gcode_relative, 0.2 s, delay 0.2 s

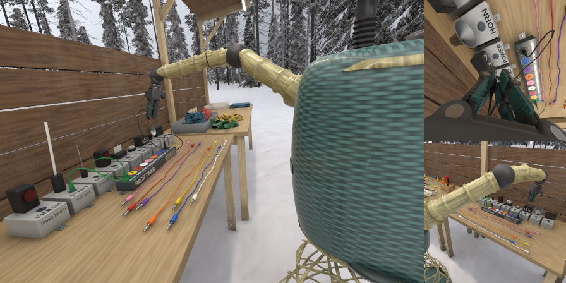R 932 -490 232, 18 28 -94, -81 59 2, 12. Base. Camera 251 591 368, 28 -92 -26, -96 -26 -9

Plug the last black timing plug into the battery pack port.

G91 G1 X1.9 Y2.3 Z-31.6 A0.9 B-0.5 C-0.4 S6.4
